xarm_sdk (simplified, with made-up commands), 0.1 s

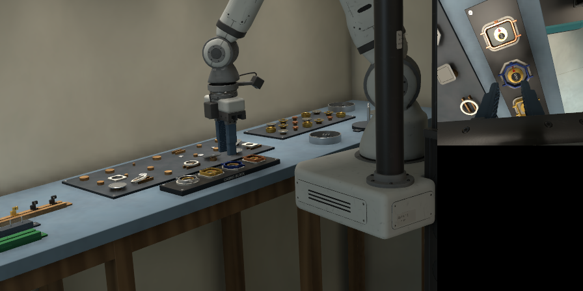R 339 248 53, 0 0 -100, -100 7 0, 31. Camera -1034 1130 454, 82 -52 -23, -54 -84 -6
arm.set_servo_cartesian([338.5, 247.8, 52.8, 179.9, -0.1, -94.0])
arm.set_gripper_position(243)

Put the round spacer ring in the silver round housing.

arm.set_servo_cartesian([360.6, 260.5, 54.4, 180.0, -0.1, -113.1])
arm.set_gripper_position(320)
